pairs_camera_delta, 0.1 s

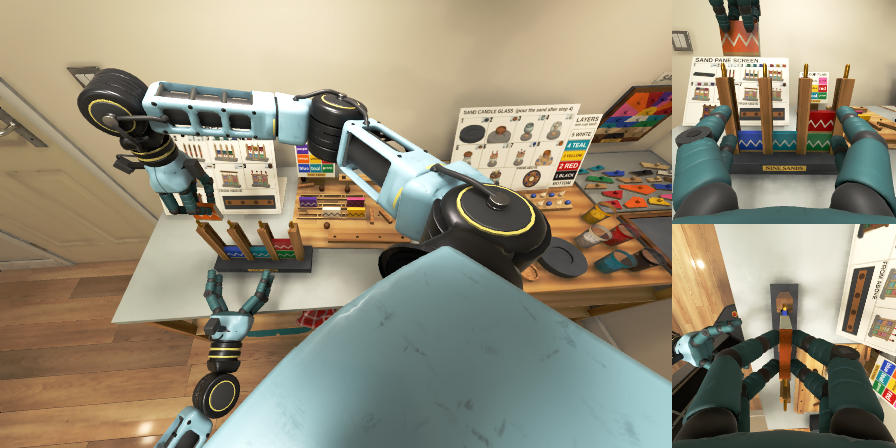R -296 -39 489, 0 57 82, 1 -82 57, 7, tips 19 -10 131, 19 13 130, -19 12 131, -19 -11 130. L -224 128 532, 1 -87 49, 100 1 0, 110, tips 19 63 131, 19 -63 131, -19 -63 131, -19 63 131. Base. Head -49 55. Camera 660, 0 -57 -82

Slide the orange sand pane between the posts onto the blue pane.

R: position x=+1 y=+1 z=+2 rotation rx=+0.5 ry=-0.9 rz=+0.0 grip=-7 thumb thumb_x=+0 thumb_y=+10 thumb_z=-4 index index_x=+0 index_y=-17 index_z=-8 middle middle_x=+0 middle_y=-17 middle_z=-8 ring ring_x=+0 ring_y=+16 ring_z=-8 | L: position x=+0 y=+0 z=+0 rotation rx=+0.0 ry=+0.0 rz=+0.0 grip=-1 index index_x=+0 index_y=+0 index_z=+0 middle middle_x=+0 middle_y=+0 middle_z=-1 ring ring_x=+0 ring_y=+0 ring_z=+0 | base forward=+0 left=+0 turn_left=+0.0
